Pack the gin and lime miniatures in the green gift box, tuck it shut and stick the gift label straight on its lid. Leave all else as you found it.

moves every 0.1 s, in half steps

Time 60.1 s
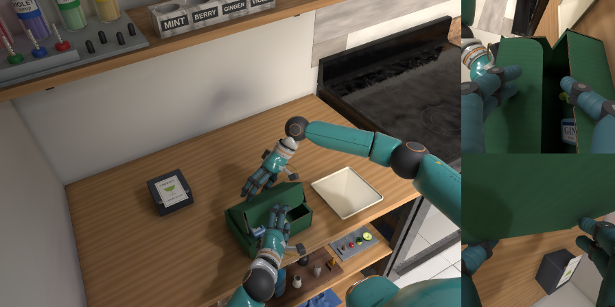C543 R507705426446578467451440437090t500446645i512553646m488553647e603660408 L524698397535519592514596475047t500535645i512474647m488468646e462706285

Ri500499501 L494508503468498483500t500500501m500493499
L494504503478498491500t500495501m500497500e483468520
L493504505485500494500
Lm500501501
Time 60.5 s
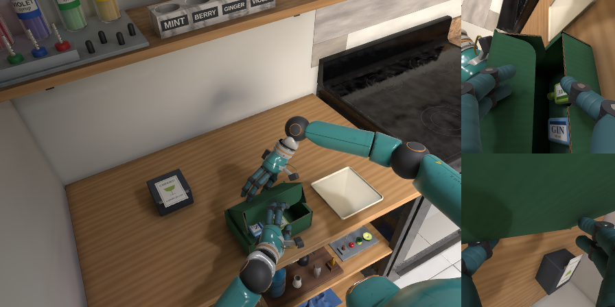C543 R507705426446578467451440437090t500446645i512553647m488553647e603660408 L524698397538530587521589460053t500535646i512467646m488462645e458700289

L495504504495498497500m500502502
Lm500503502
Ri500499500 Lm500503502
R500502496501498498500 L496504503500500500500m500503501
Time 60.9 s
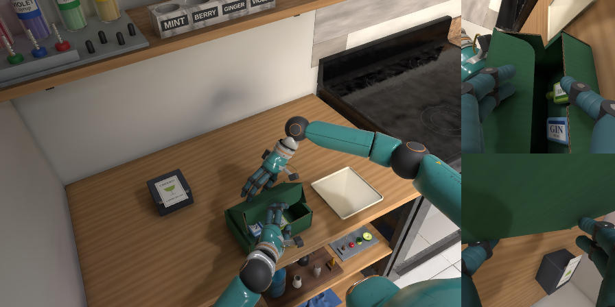C543 R507705426446578467451440437090t500446645i512553647m488553647e603660408 L524699397537531587522589459051t500534646i512467646m488465646e458699289

R500506496506488501500 L497514501505500503500m500502501
R498510495512480504500t500503501 L499526497511498506500
R499512493514480498500t500500501 L501532494514498507500
R502510492515484492500t500498500 L501534494514498507500
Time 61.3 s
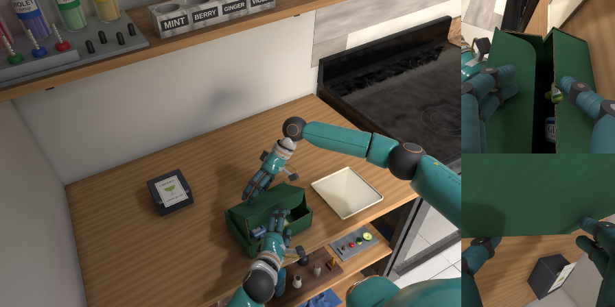C543 R506706425449579467458443429088t500448646i512555646m488553647e601660408 L524703396536525590518592467049t500534646i512467646m488469647e461705285

R501510489514486489500i500497500 L502534492514500507500
R501512489515488488500 L504532488511500506500
R501514489517488484500i500496501 L506518483505498503500m500497501
R499516488518488482500i500496501 L507502477m500496501
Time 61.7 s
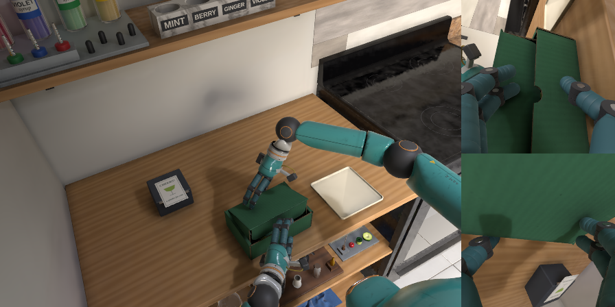C543 R507707424460587472460456420090t500446646i512554646m488553647e597657407 L526709392535519592514596474048t500534646i512467646m488471646e466712278

R498516490519488481500 L508486472m500494501
R497516492518490478500i500496501e463476485 L508478472500500500500
R495514493518492478500 L506468480m500497500
R497512494515494481500 L502460488m500500499
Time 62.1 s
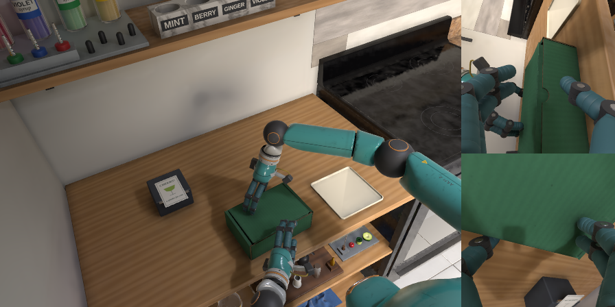C543 R506709423475595480460471413089t500446646i512552647m488553647e590653404 L528703387535519592514596475051t500534646i512467646m488465647e465712275

R497512496510496485500 L499462493m500501499
R499508497508498488500 L496470498
R499508497506500492500 L497482501m500501500
Ri500498501
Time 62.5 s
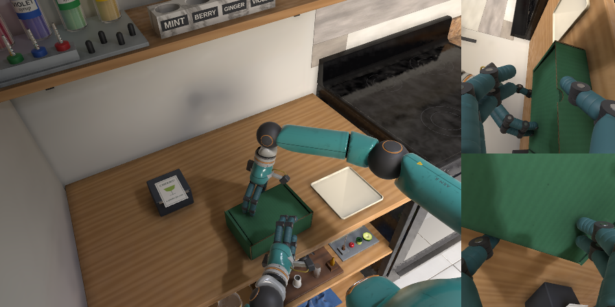C543 R506709422481597483459477412089t500446646i512552646m488553647e585651401 L527697386535519592514596474051t500534646i512467646m488466646e463709277

Ri500499501
hold
R500508500t500504500i500494500m500496500 L495496504498500499500t500496500i500504500m500504500
R500498504t500505500m500495500 L475476523489496499500t500488500i500512500m500512500
R503486511m500495500 L449456541479492498500t500488500i500512500m500512500
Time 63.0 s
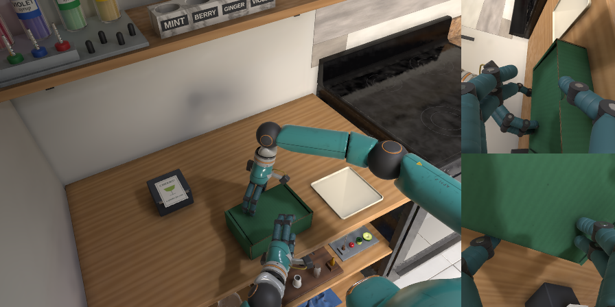C543 R506709422481597483459477412084t500449646i512551646m488550647e585651401 L525695388534522591515595471042t500530646i512471647m488471647e461706280

R510466519t500503500i500494500m500495500 L424458551469488500500t500494498i500504499m500504499
R516454522503498499500i500495500m500495500 L407472553463488501500t500497500i500502500m500502500e446388549
R517466515504488500500t500502500i500495500m500495500 L399484551467492499500t500494498i500504499m500504499e456394529
R516484508508478497500t500503500i500495500m500495500 L397494548473496495500t500486496i500510497m500511497
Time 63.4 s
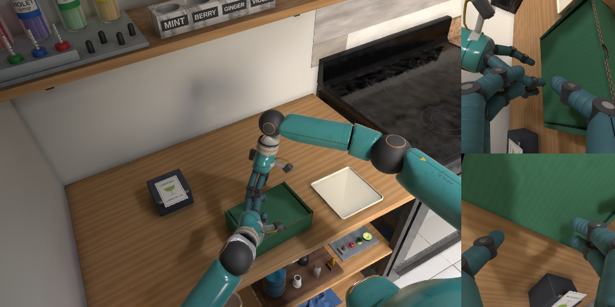C543 R509701426482597485463479410075t500452646i512543646m488544646e586647402 L505689400527544586518585451027t500522645i512478646m488478646e450684290

R523490507513466497500t500504500i500495500m500495500 L396502550486500493500t500499500i500501500m500501500
R529488508515456497500t500504500i500495500m500495500 L400508550497504492500t500494499i500505499m500505499
R536486509516448495500t500504500i500495500m500495500 L404514543507504495500t500507503i500497502m500496502
R539484511519444494500t500505500i500495500m500495500e528476512 L407522531514502498500
